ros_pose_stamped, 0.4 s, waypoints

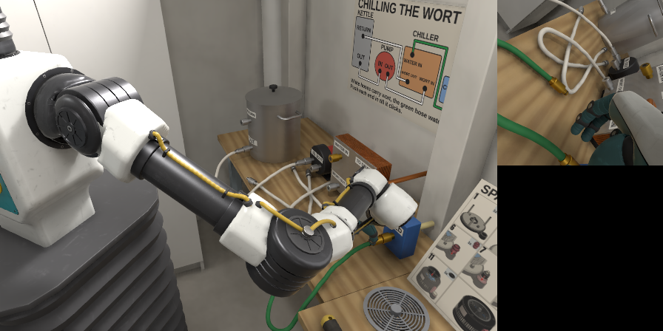R 425 -522 96, 29 -17 -94, 61 79 4, 35, tips 15 22 124, 24 72 125, 6 72 125, -10 40 66, -22 39 59. Base. Camera -308 -612 726, 75 43 -51, 47 -88 -5
pose: {position: {x: 0.4253, y: -0.5220, z: 0.0960}, orientation: {x: 0.321, y: 0.931, z: -0.035, w: 0.170}}
gripper: {position: 0.0350}
thumb: {thumb_x: 0.0148, thumb_y: 0.0219, thumb_z: 0.1245}
index: {index_x: 0.0237, index_y: 0.0717, index_z: 0.1252}
middle: {middle_x: 0.0060, middle_y: 0.0719, middle_z: 0.1250}
ring: {ring_x: -0.0098, ring_y: 0.0400, ring_z: 0.0661}
little: {little_x: -0.0216, little_y: 0.0393, little_z: 0.0595}
base: {forward: 0.0000, left: 0.0000, turn_left: 0.000}

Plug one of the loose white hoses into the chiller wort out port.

pose: {position: {x: 0.4212, y: -0.5216, z: 0.1268}, orientation: {x: 0.385, y: 0.906, z: -0.046, w: 0.169}}
gripper: {position: 0.0348}
thumb: {thumb_x: 0.0151, thumb_y: 0.0222, thumb_z: 0.1245}
index: {index_x: 0.0238, index_y: 0.0715, index_z: 0.1253}
middle: {middle_x: 0.0061, middle_y: 0.0723, middle_z: 0.1250}
ring: {ring_x: -0.0098, ring_y: 0.0400, ring_z: 0.0663}
little: {little_x: -0.0214, little_y: 0.0395, little_z: 0.0591}
